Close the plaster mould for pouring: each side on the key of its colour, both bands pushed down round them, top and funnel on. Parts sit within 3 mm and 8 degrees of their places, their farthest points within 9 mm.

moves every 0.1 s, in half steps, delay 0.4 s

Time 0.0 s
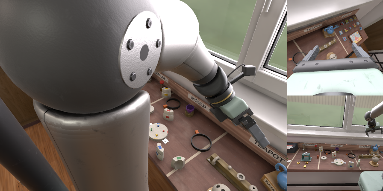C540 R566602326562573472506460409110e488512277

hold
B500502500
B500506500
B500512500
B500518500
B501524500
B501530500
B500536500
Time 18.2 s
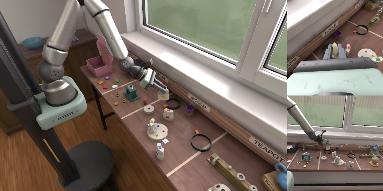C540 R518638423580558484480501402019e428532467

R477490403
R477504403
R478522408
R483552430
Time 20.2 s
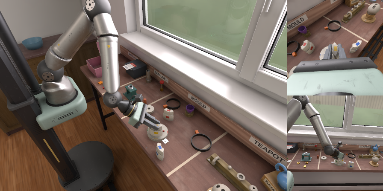C540 R507652378580559485481499402019e451543438

R500508500
R500504500
hold
hold
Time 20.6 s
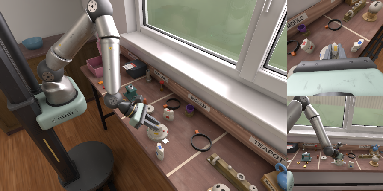C540 R507654378580559485481499402019e453545438

R500502500500500500522
hold
hold
hold
R500494500501504504500
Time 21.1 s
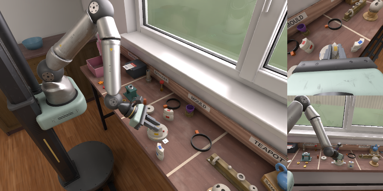C540 R507655379580558485481499402019e454546438

R498482499503512511500
R497472497505518518500
R497474491506524523500
R496482484508528523500
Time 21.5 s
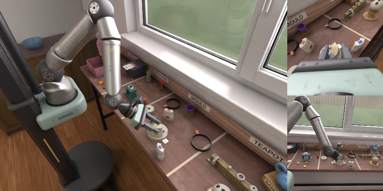C540 R507655378579559484481499402041e453545438

R498488479510528524500
R499492475510526522500
R499498477511522520500
R498502479509520517500
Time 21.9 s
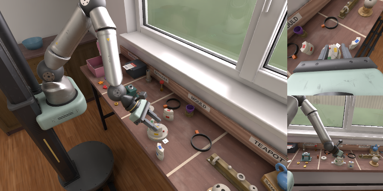C540 R507650377567570476466500406041e443535440

R498502479509518513500
R500500485505514510500
R500500487506510508500
R500502492506510508500
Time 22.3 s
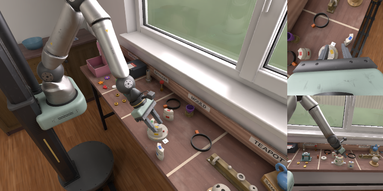C540 R506649373551581471451500413041e438530430

R502504488508512509500
R502508486513518512500
R499510477516524517500
R499510477518526518500
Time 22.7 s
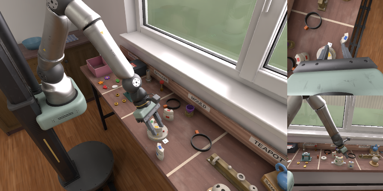C540 R506649368540587470440499420041e429529406

R500510479520526516500
R501510477520526516500
R502510478521526515500
R502512480521526513500
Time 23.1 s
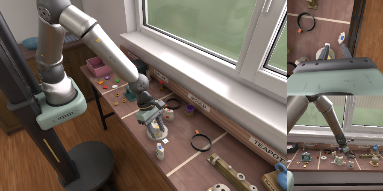C540 R506650364525593473428499430041e428534394

R501512477519526512500
R504512478521526513500
R503510482520524510500
R502506488511514503500
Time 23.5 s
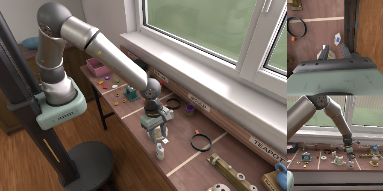C540 R507652360511598483417500444041e430539386

R501500498504504501500
hold
hold
R500516500498500499500
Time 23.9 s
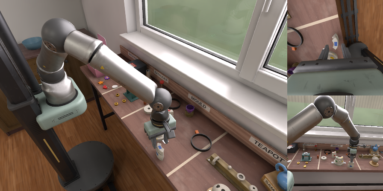C540 R507655355500600499407500463041e433549378

R500530500
R500534500
R498530499500502500500
R500522500
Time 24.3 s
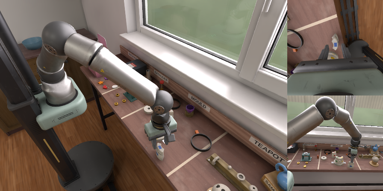C540 R507655355500600500407500463041e434549378

R500512500
hold
R500502500
R500502500500500500460
